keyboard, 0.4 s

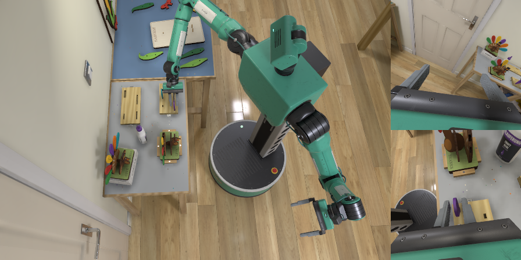R -104 1633 858, 4 77 -64, -100 0 -5, 24. L 428 1331 176, -88 45 -14, -25 -19 95, 110. Base. Camera 1734, 1 92 39, 100 -1 0

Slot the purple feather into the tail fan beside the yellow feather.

R> d1 x24
